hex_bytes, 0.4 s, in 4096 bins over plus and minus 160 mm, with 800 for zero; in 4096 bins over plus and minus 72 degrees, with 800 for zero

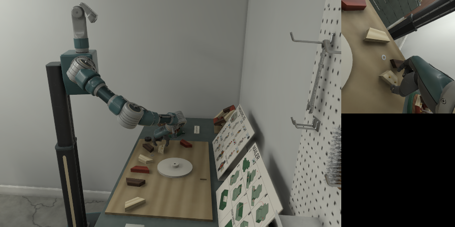R -55 733 1454, 4 92 38, -100 1 8, 29, tips 15 17 124, 15 77 125, 6 44 74, -10 40 66, -21 39 59. Base. Camera 1648, 0 35 94, 100 0 0

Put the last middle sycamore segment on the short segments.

86A8028F28048037FECCD8018478018017B4801800800800800800800800800800800800800
